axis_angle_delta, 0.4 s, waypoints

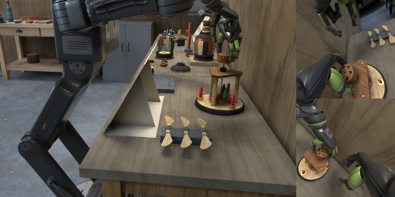R 523 5 320, 0 1 -100, 97 23 0, 45, tips 15 17 124, 24 77 126, 6 77 125, -10 40 66, -22 40 59. L 561 128 230, -2 -2 -100, -47 88 -1, 73, tips 15 -3 124, 24 -90 126, 7 -91 125, -10 -41 61, -22 -40 55. Base. Camera 362 -1007 464, -11 93 -36, 99 12 1

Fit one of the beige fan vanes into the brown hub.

right position: 0.0 0.0 0.0; gripper: 4.5; thumb: 0.0 0.0 0.0; index: 0.0 0.0 0.0; middle: 0.0 -0.1 0.0; ring: 0.0 0.0 0.0; little: 0.0 0.0 0.0
left position: 0.0 -0.1 3.5; gripper: 7.3; thumb: 0.0 0.0 0.0; index: 0.0 0.0 0.0; middle: 0.0 -0.1 0.0; ring: 0.0 0.1 0.4; little: 0.0 0.0 0.3
base: 0.0 0.0 0.0
